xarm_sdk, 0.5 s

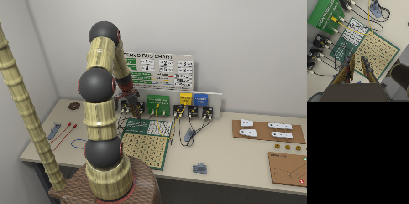R 587 98 187, 11 -14 -98, -77 -64 0, 21. Base. Camera -543 -373 1264, 74 24 -63, 27 -96 -5
arm.set_servo_cartesian([587.4, 98.0, 186.6, 179.9, -10.2, -49.9])
arm.set_gripper_position(135)
base.move(0.0, 0.0, 0.0)

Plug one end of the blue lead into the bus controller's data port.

arm.set_servo_cartesian([535.2, 167.0, 183.3, 179.8, -9.9, -72.1])
